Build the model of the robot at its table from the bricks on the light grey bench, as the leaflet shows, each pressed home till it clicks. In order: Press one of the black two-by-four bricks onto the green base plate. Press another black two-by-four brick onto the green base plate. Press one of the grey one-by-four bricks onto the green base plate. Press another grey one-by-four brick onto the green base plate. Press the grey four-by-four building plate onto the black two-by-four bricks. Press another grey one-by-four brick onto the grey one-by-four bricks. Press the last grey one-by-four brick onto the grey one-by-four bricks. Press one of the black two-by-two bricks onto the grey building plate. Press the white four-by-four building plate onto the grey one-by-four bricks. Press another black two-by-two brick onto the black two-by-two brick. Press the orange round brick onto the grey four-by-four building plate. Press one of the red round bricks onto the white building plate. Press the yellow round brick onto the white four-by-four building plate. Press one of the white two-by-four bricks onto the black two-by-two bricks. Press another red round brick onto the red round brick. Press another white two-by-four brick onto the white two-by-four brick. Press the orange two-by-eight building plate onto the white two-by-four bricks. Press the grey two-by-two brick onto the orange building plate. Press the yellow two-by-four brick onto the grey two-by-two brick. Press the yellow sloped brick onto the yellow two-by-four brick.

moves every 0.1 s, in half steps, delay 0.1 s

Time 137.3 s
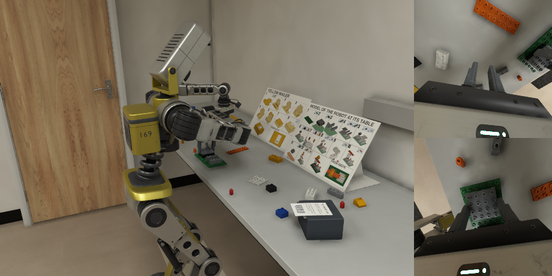C519 R493656654492598519593501538063e529608578 L519638692498600501431500428024e449584705

R501504498
hold
hold
hold
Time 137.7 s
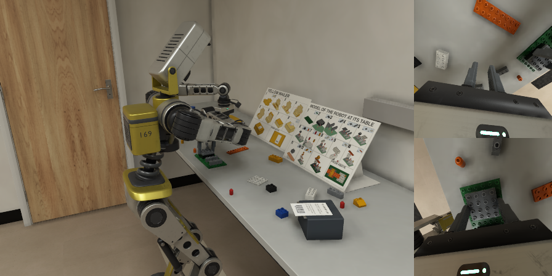C519 R493656654492598520593500538063e529609578 L519638692498600502431500428024e449584705

R501502498
R501500498498500499510
hold
R500500500
hold
R499496502
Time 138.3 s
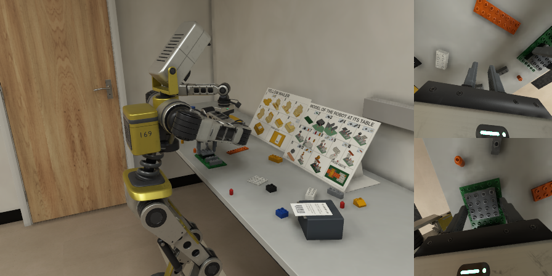C519 R494656654492598520593500538073e529609578 L519638692498600501431500428024e449584705

R500484500
R500474500
R500482500
R499494502500500500460
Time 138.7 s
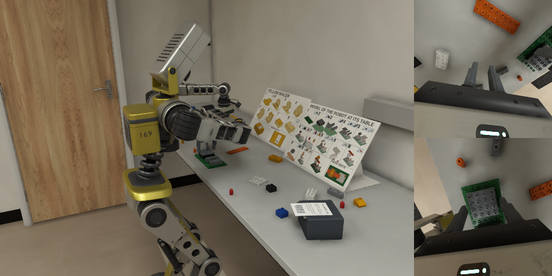C519 R493653654492598519593500538073e529607578 L519638692498600501431500428024e449584705

R496500510500500500460
R494500517500500500460
R494500513500500500464
hold
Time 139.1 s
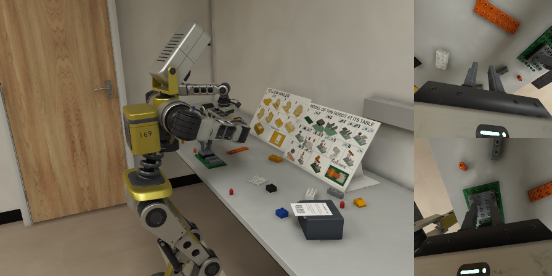C519 R493653656492598519593500538027e527607580 L519638692498600502431500428024e449584705

R502506501
R502514501
R503520499
R502524497
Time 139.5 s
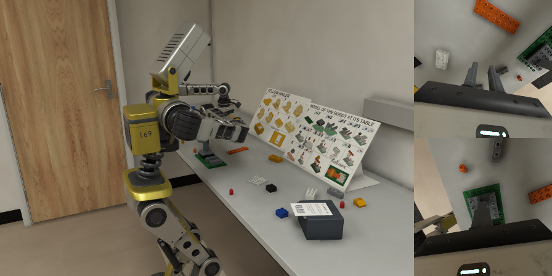C519 R492654656492598519593500538000e527607580 L519638692498600501431500428024e449584705

R505536496
R506544494
R506546494
hold
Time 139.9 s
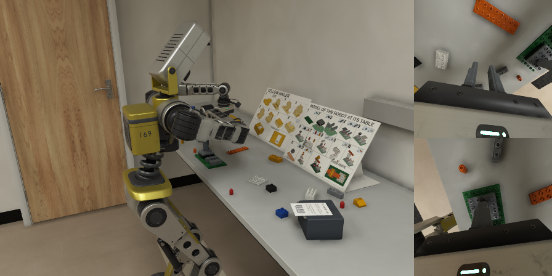C519 R492654656492597522593500538000e527608579 L519638692498600502431500428024e449584705

hold
R503522495
R501502498
R501498498
hold
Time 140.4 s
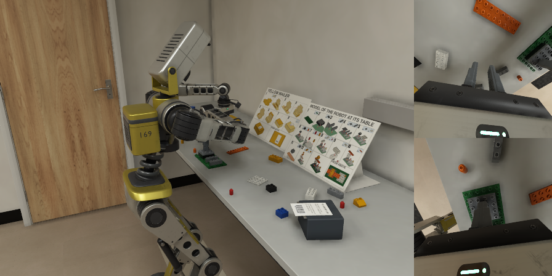C519 R492654656492598520593500538000e527608580 L519639692498600501431500428024e449584705

R498498499
hold
R500494500 L500502500500500500511
R501474498
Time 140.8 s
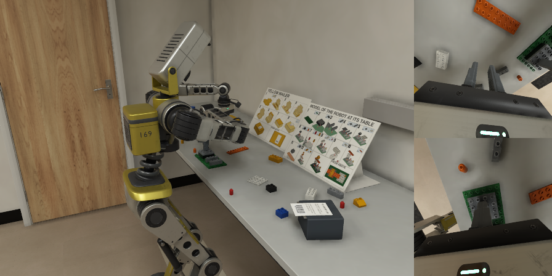C519 R493654656492598519593500538000e527607580 L519638692498600501431500428024e449584705

R505454489498500499500
R518456457497498498500 L500500500
R535470423494496498500
R544480405494496498500e557494432
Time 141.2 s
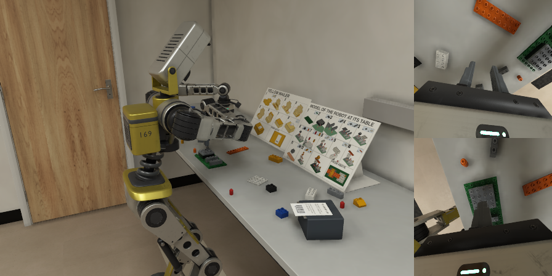C519 R495645650493598518592500539000e530605578 L519638692498600501431500428035e449584705

R544486400492496497500
R544490400492496497500
R545492398492496497500
R545494398492496497500
